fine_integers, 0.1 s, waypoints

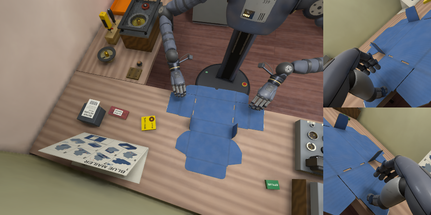R 528 -208 51, 32 28 -91, 72 55 42, 41, tips 15 19 125, 21 75 126, 4 75 125, -12 75 122, -28 77 109. L 440 181 50, 40 -12 -91, -89 19 -42, 41, tips 15 -19 125, 21 -75 125, 4 -75 126, -12 -75 122, -28 -77 109. Base. Camera 962 -24 929, -30 -27 -91, -44 89 -11
52819,-20827,5077,12921,26127,5989,4086,1486,1895,12473,2090,7473,12551,426,7488,12493,-1224,7502,12166,-2776,7706,10918,44022,18072,5008,-17883,22278,-5182,4084,1506,-1880,12474,2087,-7471,12543,403,-7458,12552,-1219,-7524,12159,-2777,-7713,10944,0,0,0

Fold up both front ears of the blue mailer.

49759,-21744,4745,12733,25677,6214,4127,1453,1888,12469,2085,7417,12554,424,7312,12492,-1226,7547,12162,-2773,7821,10916,40951,17820,4692,-17563,21795,-5198,4088,1524,-1890,12477,2086,-7502,12547,406,-7455,12555,-1221,-7510,12156,-2773,-7741,10945,0,0,-1
